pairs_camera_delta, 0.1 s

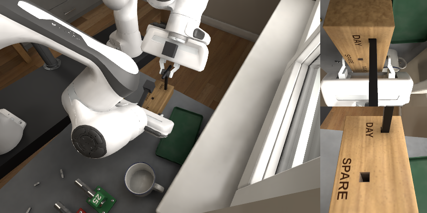R -39 17 590, 32 -17 93, 89 39 -24, 70. L 20 -105 553, -32 91 27, 89 39 -24, 9. Camera 619, 1 -54 -84

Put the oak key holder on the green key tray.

R: position x=+0 y=+0 z=-1 rotation rx=+0.2 ry=+0.1 rz=-0.1 grip=-10 | L: position x=+0 y=+1 z=+2 rotation rx=+0.1 ry=+0.0 rz=+0.0 grip=-9
